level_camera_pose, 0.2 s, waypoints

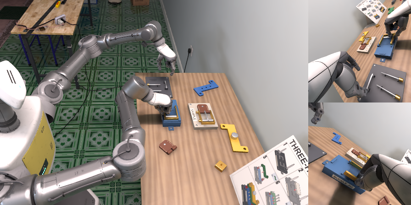R 108 815 792, 19 98 4, 98 -19 6, 0, tips 17 44 134, 18 58 135, 7 48 68, -11 47 60. L 118 758 1054, 0 100 0, -87 0 50, 37, tips 13 -14 134, 16 -87 136, 7 -47 80, -11 -43 72. Base. Camera 870, 5 69 72, 100 -7 0
R527704448519598504598481506000t500500500i500500500m500500500r500500500 L529689513500600500413500550037t500500500i500500500m500500500r500500500 B500500500

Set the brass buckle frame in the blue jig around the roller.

R527704448514599500599486507000t502533483i507466480 L530689513500600500413500550037t500499500m500501500
